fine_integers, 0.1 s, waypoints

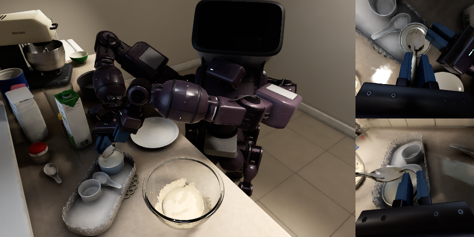R 695 -426 73, 97 5 -24, 1 -99 -17, 11. L 697 -346 144, 23 -40 -89, -87 -50 0, 14. Camera 1263 -44 680, -78 -15 -60, -19 98 -1
69521,-42594,7290,-23642,1470,-18502,1100,69671,-34612,14356,24549,-14192,6012,1428

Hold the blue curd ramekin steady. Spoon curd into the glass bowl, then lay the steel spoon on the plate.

69504,-42620,6980,-23706,1464,-18444,1030,69719,-34647,14318,24548,-14195,6004,6
